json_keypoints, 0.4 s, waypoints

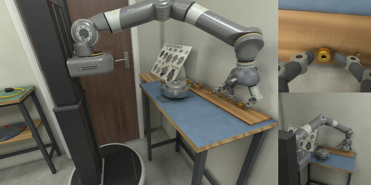R 743 -288 36, 19 2 -98, -13 99 0, 38, tips 0 -32 176, 30 125 157, 0 29 178, -30 124 157. Camera 176 -758 372, 15 90 -41, 98 -19 -7
{"arm": {"points": [720.1, -290.5, 154.1, 746.3, -316.6, 36.4, 739.0, -259.1, 36.3], "thumb": [0.0, -31.8, 175.6], "index": [30.3, 124.5, 157.2], "middle": [0.0, 29.4, 177.7], "ring": [-30.3, 124.4, 157.1]}}

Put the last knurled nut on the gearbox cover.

{"arm": {"points": [720.2, -290.5, 147.5, 745.4, -307.9, 29.7, 740.2, -267.2, 29.7], "thumb": [0.0, -24.3, 175.6], "index": [30.3, 124.6, 157.4], "middle": [0.0, 22.4, 177.7], "ring": [-30.3, 124.1, 157.5]}}
